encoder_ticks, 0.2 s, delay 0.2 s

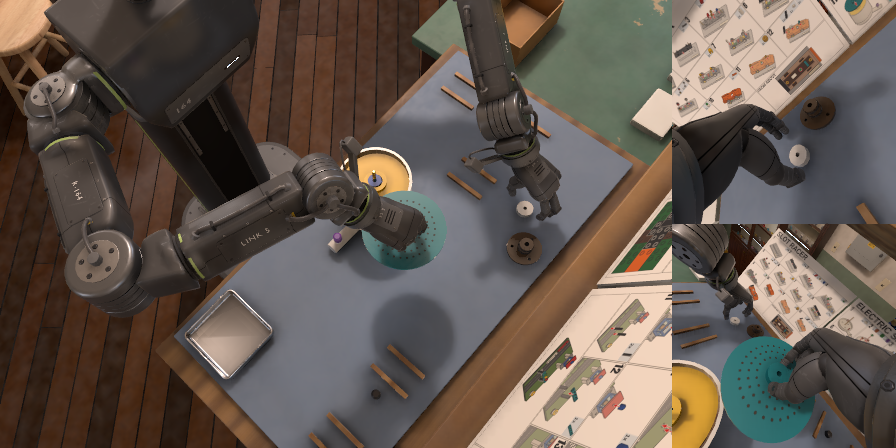R joints 97 26 -92 98 71 -60 59, 554 25 1042, -6 16 -99, 92 38 1, 14, tips 13 21 104, 12 58 105, 6 38 53, -8 35 48, -18 35 43. L joints 99 40 -122 80 68 -39 57, 656 248 902, 0 0 -100, -100 0 0, 51, tips 12 -8 104, 20 -71 105, 5 -72 106, -8 -33 56, -18 -32 50. Torso joints 714. Base. Camera 775 -229 1904, -33 20 -92, 72 69 -11
3153,2347,1004,3161,2858,1362,2718,14,13,21,104,12,58,105,6,38,53,-8,35,48,-18,35,43,3171,2505,658,2955,2824,1607,2697,51,12,-8,104,20,-71,105,5,-72,106,-8,-33,56,-18,-32,50,714,0,0,2048

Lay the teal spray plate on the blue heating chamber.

3168,2305,1008,3344,2780,1271,2945,0,14,33,102,14,46,102,6,38,52,-8,35,48,-18,35,43,3170,2504,658,2955,2823,1608,2698,51,12,-7,104,20,-71,105,5,-71,105,-8,-33,56,-18,-32,50,714,0,0,2048
